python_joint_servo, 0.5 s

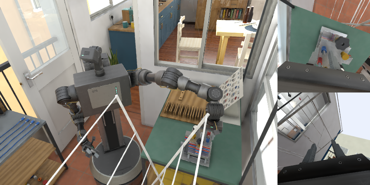R joints -33 -4 0 108 -21 47 116, 345 -173 785, 81 19 55, -31 -67 68, 50. L joints 119 10 133 57 63 49 -15, 626 486 964, 0 0 -100, -60 -80 0, 32. Torso joints 624. Base. Camera 1220 -91 1862, -77 23 -59, 33 94 -6
right.servo_j([-0.581, -0.063, 0.001, 1.893, -0.369, 0.820, 2.019])
right.gripper.move(0.050)
left.servo_j([2.076, 0.182, 2.318, 0.999, 1.103, 0.860, -0.269])
left.gripper.move(0.032)
torso.move(0.624)
base.move(0.000, 0.000, 0.000)

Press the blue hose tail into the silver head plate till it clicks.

left.servo_j([2.226, 0.155, 2.328, 1.034, 1.170, 0.982, -0.205])
left.gripper.move(0.070)
